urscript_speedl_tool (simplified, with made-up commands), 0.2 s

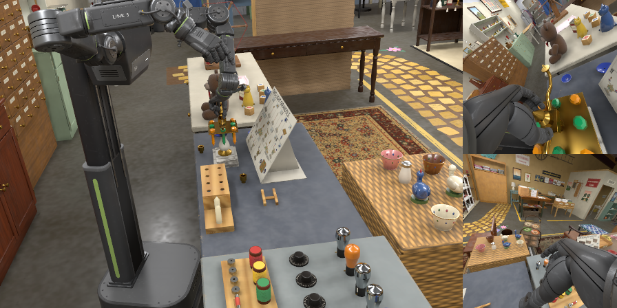R -56 338 1223, 28 87 40, 81 0 -58, 53, tips 12 -5 104, 12 84 105, 5 37 62, -8 34 55, -18 33 50. L -94 741 1807, 0 100 0, 56 0 -83, 32, tips 12 -17 104, 20 -62 105, 6 -62 105, -8 -34 55, -18 -33 50. Base. Camera 961, -3 46 89, 100 7 0

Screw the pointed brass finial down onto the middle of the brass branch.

right: speedl(in_tool([0.000, 0.000, 0.000, 0.00, 0.00, 0.00]), a=5)
right: rq_move(88)
right: set_thumb([0.000, 0.000, 0.000])
right: set_index([0.000, 0.000, 0.000])
right: set_middle([0.000, 0.000, 0.000])
right: set_ring([0.000, 0.000, 0.000])
right: set_little([0.000, 0.000, 0.000])
left: speedl(in_tool([0.002, 0.003, -0.007, 0.01, 0.00, -1.12]), a=5)
left: rq_move(152)
left: set_thumb([0.000, 0.000, 0.000])
left: set_index([0.000, 0.000, 0.000])
left: set_middle([0.000, 0.000, 0.000])
left: set_ring([0.000, 0.000, 0.000])
left: set_little([0.000, 0.000, 0.000])
set_base([0.000, 0.000, 0.00])
